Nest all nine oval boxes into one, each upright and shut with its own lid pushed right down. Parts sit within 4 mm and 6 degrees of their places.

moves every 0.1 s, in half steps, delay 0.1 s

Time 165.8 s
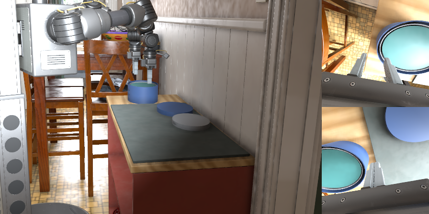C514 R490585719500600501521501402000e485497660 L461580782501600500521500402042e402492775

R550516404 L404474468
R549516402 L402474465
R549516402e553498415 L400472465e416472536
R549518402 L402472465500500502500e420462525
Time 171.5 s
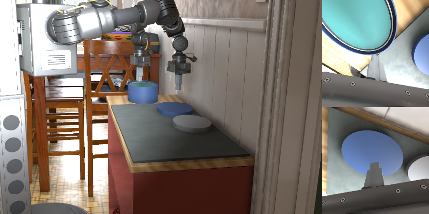C514 R522585688500600500569500428000e502494633 L476584731499600499568500426000e421492754

L521504493
L506500499500498498500
L500500502
hold
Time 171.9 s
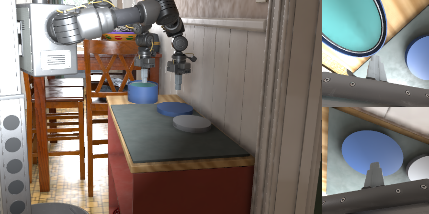C514 R522585688500600500569500428000e502494633 L480585730500600500570500429000e425495748

hold
B500500497
B500500487
B500500473
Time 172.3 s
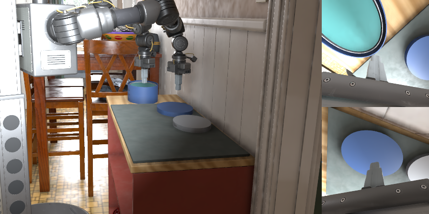C514 R522585687500600500569500428000e502494632 L481585729500600500570500428000e425495748

R503500496 L503500496 B500500460
R503500494 B500500448
R501500494 B500500439
L500498498 B500500431
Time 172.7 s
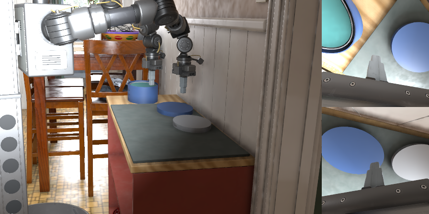C514 R528585665500600500559500419000e501494617 L492585713500600500560500420000e437495741

B500500427
R500498498 L500498498 B500500426
B500500428
B500500431
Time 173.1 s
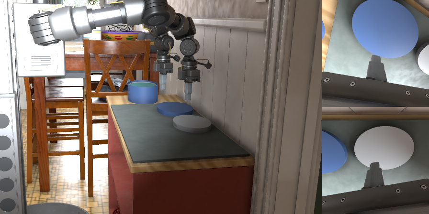C514 R529585625500600500537500407000e490494581 L507585680500600500538500408000e462495717

B500500438
B500500448
R499500504 B500500459
L499500504 B500500471
